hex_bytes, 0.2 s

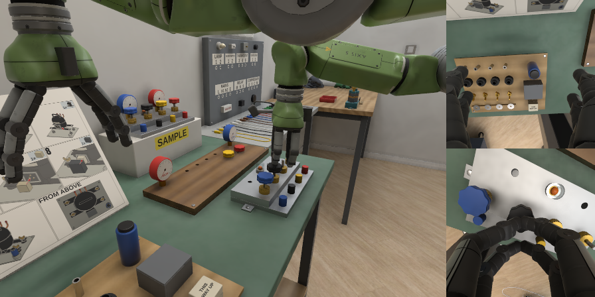R 145 253 583, -2 100 0, 11 0 99, 0, tips 18 -4 144, 18 6 145, -18 5 146, -18 -5 146. L -213 129 338, 0 100 0, 59 0 81, 126, tips 18 74 147, 18 -74 147, -18 -74 147, -18 74 147. Base. Camera 323, 0 35 94, 100 0 0

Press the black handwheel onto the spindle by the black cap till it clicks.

7F87FE84B800800800FFF80583B7D08007B87B78007B57B68008497B87FA7FF7FD800800800000800800800800800800800800800800800800800800800
